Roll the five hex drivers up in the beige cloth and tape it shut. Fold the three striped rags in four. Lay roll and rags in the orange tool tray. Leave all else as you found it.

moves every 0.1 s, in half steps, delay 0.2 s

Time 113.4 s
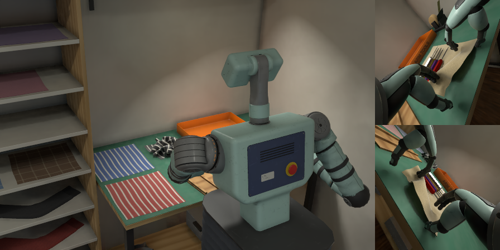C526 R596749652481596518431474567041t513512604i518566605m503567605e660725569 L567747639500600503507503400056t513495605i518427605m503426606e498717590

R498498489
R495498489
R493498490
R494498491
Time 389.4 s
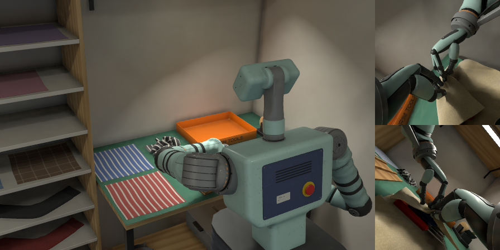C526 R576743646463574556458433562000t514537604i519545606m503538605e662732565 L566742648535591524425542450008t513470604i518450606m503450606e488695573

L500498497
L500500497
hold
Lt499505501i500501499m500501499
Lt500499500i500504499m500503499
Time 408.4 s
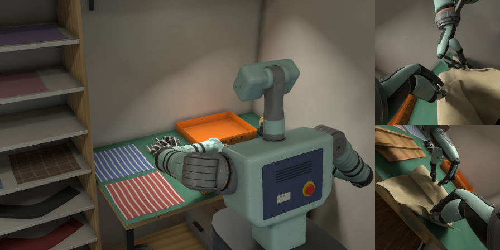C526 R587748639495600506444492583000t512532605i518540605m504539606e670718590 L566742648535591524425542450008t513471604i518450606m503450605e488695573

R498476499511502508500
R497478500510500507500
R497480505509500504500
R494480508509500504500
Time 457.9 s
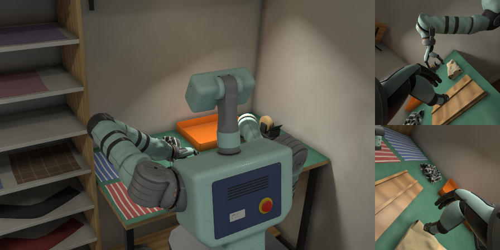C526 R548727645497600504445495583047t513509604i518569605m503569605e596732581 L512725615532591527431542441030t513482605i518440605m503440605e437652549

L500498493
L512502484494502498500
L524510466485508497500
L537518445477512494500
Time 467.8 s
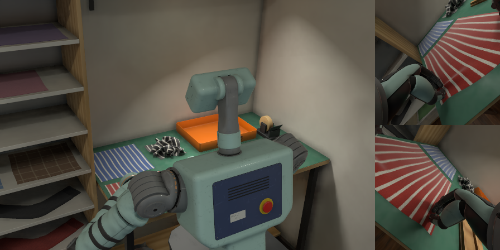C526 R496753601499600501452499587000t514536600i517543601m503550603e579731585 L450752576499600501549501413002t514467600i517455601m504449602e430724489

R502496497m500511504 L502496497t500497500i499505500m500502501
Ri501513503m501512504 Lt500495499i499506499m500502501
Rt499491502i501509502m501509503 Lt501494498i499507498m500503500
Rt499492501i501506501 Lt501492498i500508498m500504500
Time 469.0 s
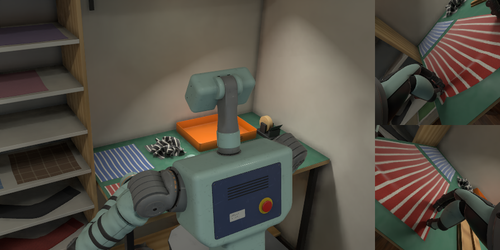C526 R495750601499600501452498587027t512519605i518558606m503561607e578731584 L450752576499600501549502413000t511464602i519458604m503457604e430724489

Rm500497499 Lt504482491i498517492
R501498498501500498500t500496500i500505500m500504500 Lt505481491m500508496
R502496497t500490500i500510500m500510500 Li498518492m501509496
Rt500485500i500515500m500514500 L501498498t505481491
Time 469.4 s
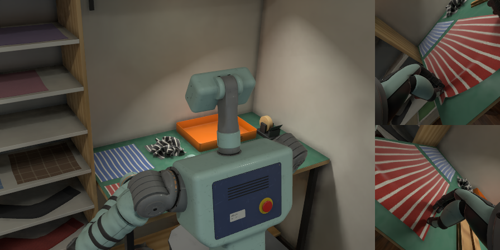C526 R495750601499600501452498587022t513522605i517557606m503557605e578731584 L450752575499600502549502413000t510464602i518459605m503457604e429724488

R502496497m500511500
R502496497 Lt506479490i498517491m500510495
R502496497
R502496497
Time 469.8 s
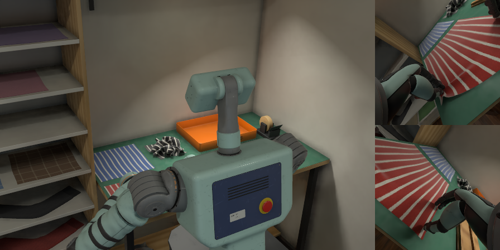C526 R496750601500600502452498587050t513508605i517571606m503571606e578731584 L450751575499600501549502413000t509464602i517461604m506456606e430724489

R502498497
R502500497 Lm498512494
R501502498
R501504498
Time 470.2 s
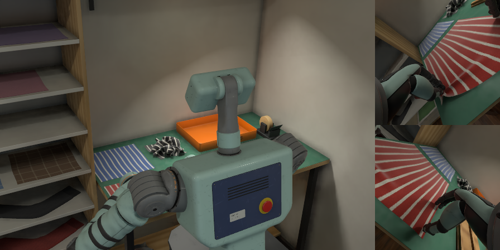C526 R496750600500600502452498587052t513507605i517572606m503571606e578731584 L450751575499600501549502413000t509464602i518461604m507455606e429724489

R503504500
R503502500
hold
hold
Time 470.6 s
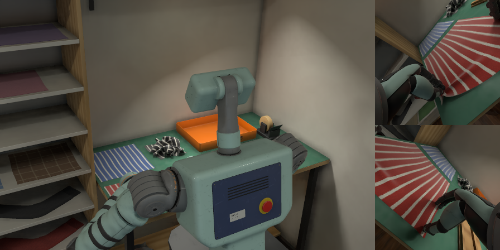C526 R496751600500600502451498587052t513507605i517572606m503571606e578732584 L450751575499600501549502413000t510464602i518461604m507455606e429724489

hold
R500500500
R500502500
R501502498
R503504500t500502500i500499500m500498500
R503504500t501509499i500495499m500496499
Rt501515499i500491499m500494499
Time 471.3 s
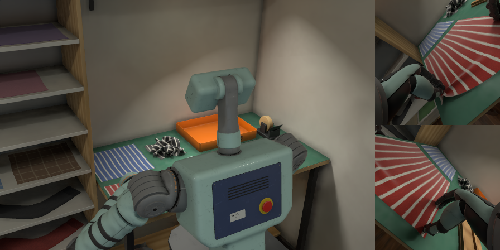C526 R496752600500600501451498587052t512507605i517572606m503571606e578731584 L450751575499600502549502413000t510464602i518461604m507455606e429724489

Rt501514499m500494499
Rt501511499
Rt501508499i500499500m500497500
hold
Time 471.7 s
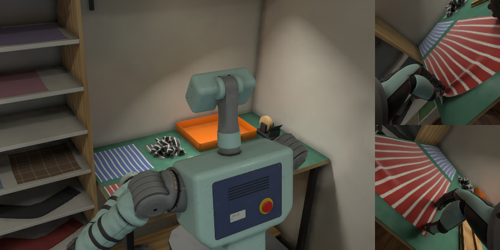C526 R496752600500600501451499587041t512510604i517563605m503564604e579732584 L450751575499600502549502413000t510464602i518461604m507455606e429724489

Rm500498500
Rt501511499i500497500m500497500
Rt501512499
Rt501512499i500497500m500498500
Rt501512499i500497500m500498500
Rt501511499m500497500
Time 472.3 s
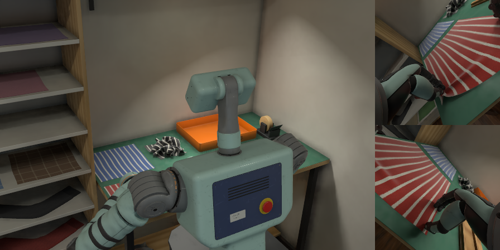C526 R496752600500600501451499587035t512513604i517561605m503561604e579732584 L450751575499600502549502413000t510464602i518461604m507455606e429724489

Rt501511499i500497500
Rt501511499i500497500m500497500
hold
Rt501511498i500497499m500497499
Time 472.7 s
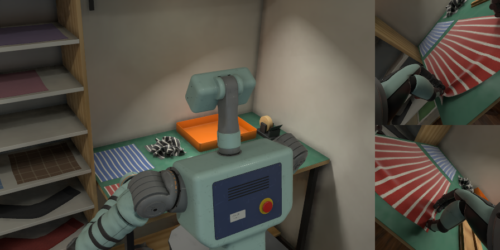C526 R496752600500600501451499587028t512517604i517558605m503558605e579732584 L450751575499600502549502413000t510464602i518461604m507455606e429724489

Ri500497499m500497500
Rt501510498i500497499
hold
Ri500498500m500498500
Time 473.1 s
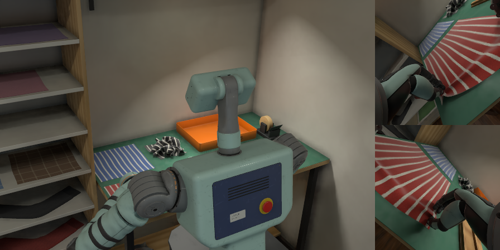C526 R496752600500600501451499587019t513523603i517554604m503554604e579732584 L450751575499600502549502413000t510464602i518461604m507455606e429724489

Rt500505499
R501502498t500504500i500498500m500498500
Rm500498500
R501504498t500503500i500498500m500497500
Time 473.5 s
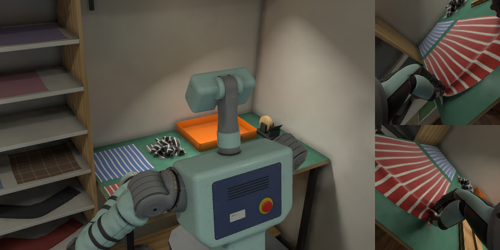C526 R496752600499600502452498587011t513529602i517553604m503553604e579731584 L450751575499600501549502413000t510464602i518462604m507455606e429724489

Ri500497500
Rt500504500m500497500
Rt500504499m500496499
R503504500t501505499i500497500
R503504500m500496500
Ri500497499
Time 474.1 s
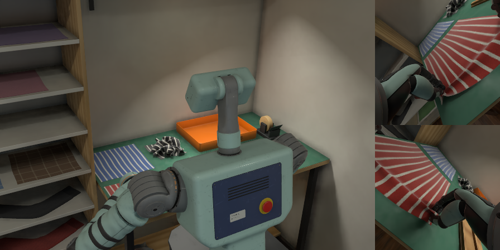C526 R496752600499600502451498587008t513530603i517550604m503550604e579731584 L450751575499600502549502413000t510464602i518461604m507455606e429724489

Rt500504499i500497499
Rt500504499i500497499m500498499
hold
hold
hold
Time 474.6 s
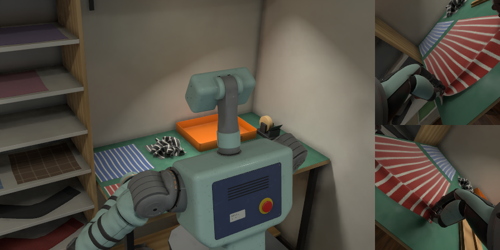C526 R496752600499600502452498587001t514534602i517548604m504548605e579731584 L450751575499600501549502413000t510464602i518462604m507455606e429724489

hold
Rm501497500
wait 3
R502504497
hold
hold
R501500498t500504499i500497499m500497499
Rt500507498i500495499m500496499
R501500498497500500500t500508497i500494498
Rm500496499
Rt501508497i499494498m500496499
hold
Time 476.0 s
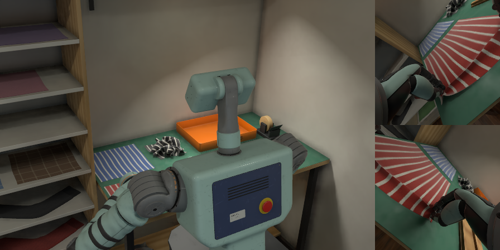C526 R496752601499600501451499587000t513535602i517547604m504546604e579731584 L450751575499600501549502413000t510464602i518462604m507455606e429724489

hold
Rt501509497i500493498m500496499
hold
R503496500 L503496500
R503494500m500495498 L502494501
R502488501t501510496i499493497 L502488501
R502480501 L502482501
R499476502 L499478502
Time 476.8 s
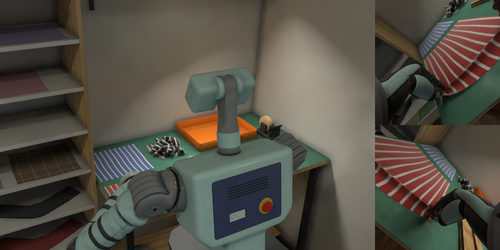C526 R496751601499600501451499587000t513535603i518546605m504545605e578732584 L450751576499600501549502413000t510464602i518462604m507455606e429724489

R499474502503500500500 L499474502
R499468504i500492497 L499468504502500501500
R498462506502500501500 L499464504503500502500
R498458506503500502500 L498460506503500502500
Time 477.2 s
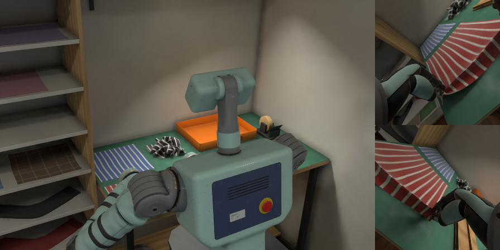C526 R495746601499600502451498587000t513535603i517547604m503544605e576731583 L450746576499600502549502413000t510464602i518462604m507455606e429723491

R499458504503500502500e484492508 L498456506503500502500
R498456506503500502500 L498456506503500502500
R498456506506500502500 L498456506503500502500
R498458506 L498458506503500502500
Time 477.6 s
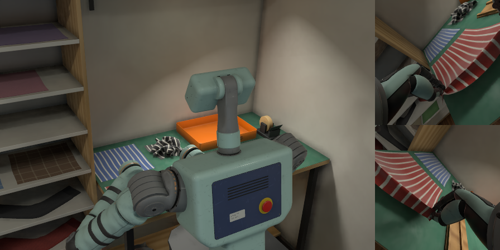C526 R495739603498600503451496587000t513535603i517546604m503544605e573731584 L449739578498600504549505413000t510464602i518462604m507455606e428722494

R497460505503500502500 L497460505503500502500
R498468503503500502500 L498468503503500502500
R499478502 L500476503
R502486501 L502486501
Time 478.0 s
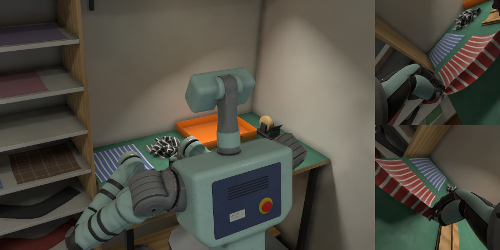C526 R493729605496600507451492587000t513535603i517546604m503544605e567729584 L448729579496600507548508413000t510464602i518462604m507455606e427720498

hold
hold
hold
R502490501502500501500 L500490500502500501500
R500480503503500502500e496490512 L499480502503500502500
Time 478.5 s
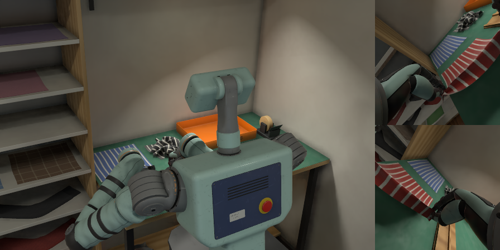C526 R493727605496600507451492587000t513535603i517546604m503544605e566729583 L448727580496600507548508413000t510464602i518462604m507455606e427720499

R497468505505500503500e494482523 L498468506503500502500
R496460509507500505500e491476530 L496458509505500503500
R495456511508500503500e487478525 L495454511507500505500e488480521
R496454509508500503500e481480516 L495452511508500503500
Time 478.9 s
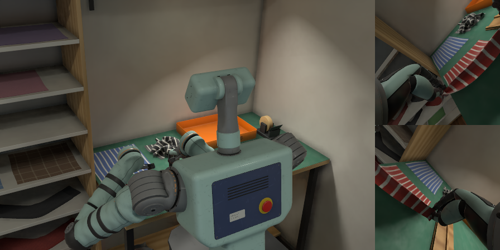C526 R492722606494599510452489587000t513535603i517546605m503544605e565726587 L447722581495599510548511413000t510464602i518462604m507455606e426718502

R496452509505500503500e483476520 L496452509506500502500
R496454509505500503500e484472526 L497454508505500503500
R497456508e482476519 L496456509
R497458508e480476518 L497458508
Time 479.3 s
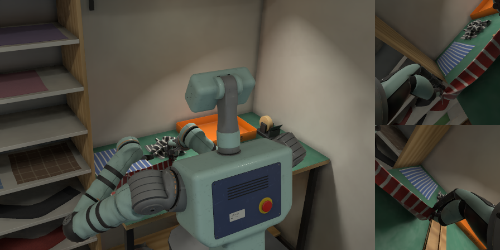C526 R491713609492599514452484586000t513535603i517546605m503544605e561721591 L445713584492599514548516414000t510464602i518462604m507455606e423713507

R498458506e482472522 L498458506
R498458506e483472520 L498456506
R498458506e479478509 L498458506
R499460504e478482504 L498462506
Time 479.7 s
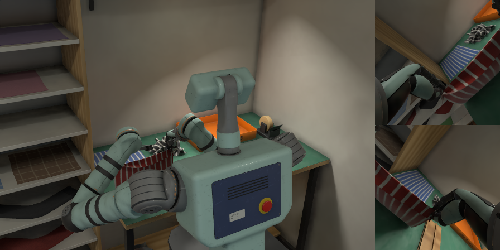C526 R490704611492598515452482586000t513535603i517546605m503544605e556716595 L444704586492598515548517414000t510464602i518462604m507455606e421707512

R499470502e495472524 L499470504
R500480503e516460543 L500478503
R504486501e516470533
hold
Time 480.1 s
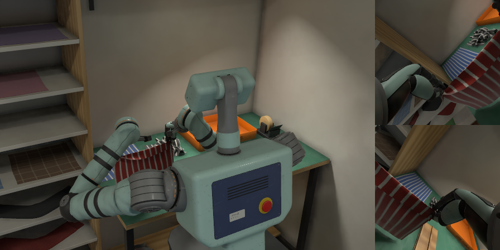C526 R489697612492598516452482586000t513535603i517546605m503544605e554710599 L443697587492598515548517414000t510464602i518462604m507455606e420702516

hold
R502496497
hold
hold
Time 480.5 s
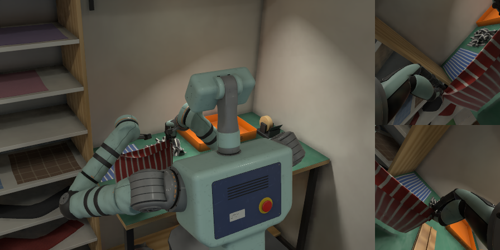C526 R489697613492598516452482586000t513535603i517546605m503544605e555709600 L443697587491598515548517414000t510464602i518462604m507455606e420702516

hold
hold
R505494496
Re505494506
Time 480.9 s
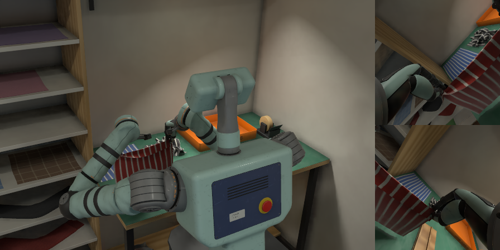C526 R489697613492598516452482586000t513535603i517546605m503544605e555709600 L443697587492598515548517414000t510464602i518462604m507455606e420702516

hold
hold
R503496495
hold
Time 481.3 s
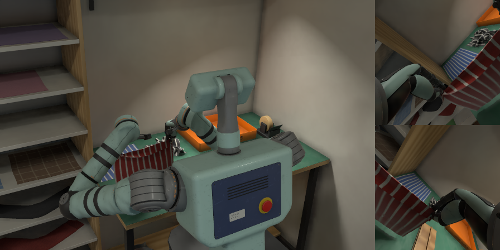C526 R489697613492598516452482586000t513535603i517546605m503544605e556708601 L443697587492598515548517414000t510464602i518462604m507455606e420702516

hold
hold
hold
hold
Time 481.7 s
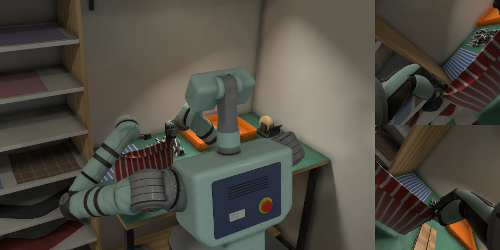C526 R489697613492598516452482586000t513535603i517546605m503544605e556708601 L443697587492598515548517414000t510464602i518462604m507455606e420702516

hold
hold
hold
hold
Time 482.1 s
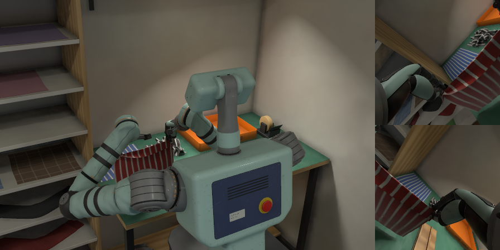C526 R489697613492598516452482586000t513535603i517546605m503544605e556708601 L443697587492598515548517414000t510464602i518462604m507455606e420702516

hold
R505496496e506494509 L502498497
R505500493e511490513 L505500493
R507504490e514492512 L506504492
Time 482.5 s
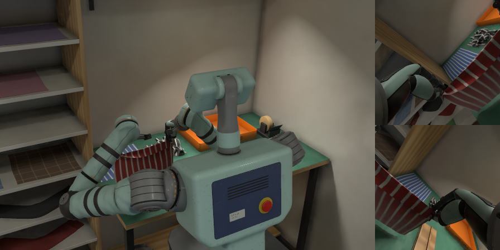C526 R489697613492598516452482586000t513535603i517546605m503544605e556708602 L443697587492598515548517414000t510464602i518462604m507455606e420703516

R509506487e515494510 L508506489
R509506487e513494509 L509506487
R509506487e513494509 L508508489
R507508490e511496508 L505508493
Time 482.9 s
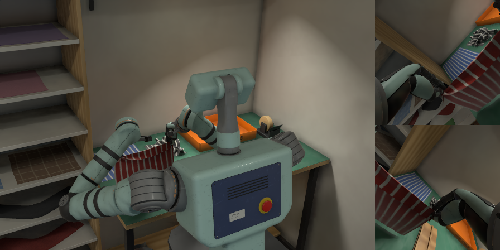C526 R490698611491598516452482586000t513535603i517546605m503544605e559706604 L444698586491598515548517414000t510464602i518462604m507455606e420704514

R502508497e508496506 L503508500
R498506506e507496505 L498506506
R494504513e506498502 L494506513
R491504516 L493506517
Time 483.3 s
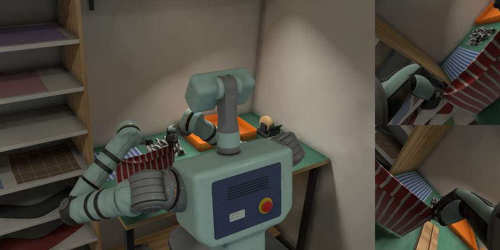C526 R490701610492598516452482586000t513535603i517546605m503544605e561705606 L445701585491598515548517414000t510464602i518462604m507455606e421706513

R492504519 L492506519
R491508520 L491508520
R491510520 L491510520
R491514520497500500500 L489514522500500500500
